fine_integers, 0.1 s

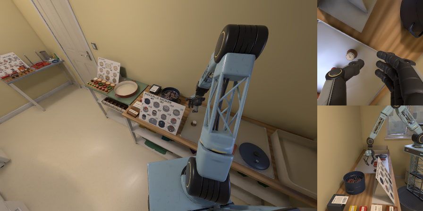R 633 -227 152, 7 -1 -100, 99 -15 7, 33, tips 0 -29 176, 30 26 178, 0 27 178, -30 27 178. Base. Camera 19 193 933, 66 -9 -74, -13 -99 0
63294,-22653,15188,23419,20139,647,3293,0,-2890,17593,3034,2640,17764,0,2733,17786,-3034,2664,17803,0,0,0

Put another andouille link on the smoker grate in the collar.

58531,-25842,14374,22441,21434,702,3336,0,-2962,17566,3034,2651,17758,0,2719,17792,-3034,2623,17796,25,-1,-3
